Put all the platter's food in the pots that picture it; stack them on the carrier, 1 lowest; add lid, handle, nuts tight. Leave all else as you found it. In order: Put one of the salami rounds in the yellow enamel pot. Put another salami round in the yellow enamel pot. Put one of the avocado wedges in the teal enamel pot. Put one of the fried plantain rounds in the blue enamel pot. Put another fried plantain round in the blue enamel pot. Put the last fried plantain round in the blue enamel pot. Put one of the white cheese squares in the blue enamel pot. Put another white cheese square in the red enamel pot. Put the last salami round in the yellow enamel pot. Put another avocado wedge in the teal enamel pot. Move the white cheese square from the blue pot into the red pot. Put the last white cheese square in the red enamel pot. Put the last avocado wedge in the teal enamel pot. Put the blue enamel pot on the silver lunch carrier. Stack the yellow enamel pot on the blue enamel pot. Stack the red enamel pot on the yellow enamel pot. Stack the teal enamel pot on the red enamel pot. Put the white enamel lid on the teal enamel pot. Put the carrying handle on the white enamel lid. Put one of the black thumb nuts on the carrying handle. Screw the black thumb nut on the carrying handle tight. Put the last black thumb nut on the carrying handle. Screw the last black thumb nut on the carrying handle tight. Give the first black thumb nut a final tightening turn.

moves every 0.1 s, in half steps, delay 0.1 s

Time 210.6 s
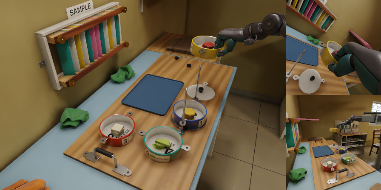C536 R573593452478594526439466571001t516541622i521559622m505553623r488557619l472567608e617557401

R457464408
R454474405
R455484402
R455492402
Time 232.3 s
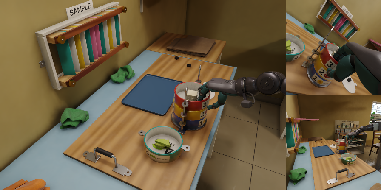C536 R556625411469593521427463558026t515527622i521568623m504568623r488568619l472571608e611584370

R497450500
R496436498499506498500
R495440491499516498500
R489462469499526498500
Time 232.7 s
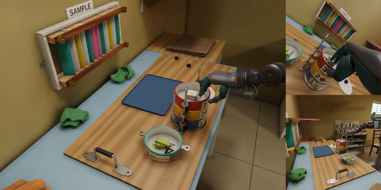C536 R556614411470593521429463560026t515527622i521568623m504568623r488568619l472571608e610574368

R481486448500532497500
R475496434500536497500
R475500432502536499500
R475504437500538500500
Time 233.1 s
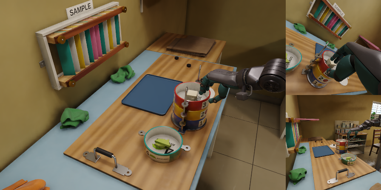C536 R553611399478594527445465576026t515527622i521568623m504568623r488568619l472571608e601572351

R470508441499538498500
R460516442500534497500
R450528443502530499500
R437544449499524498500
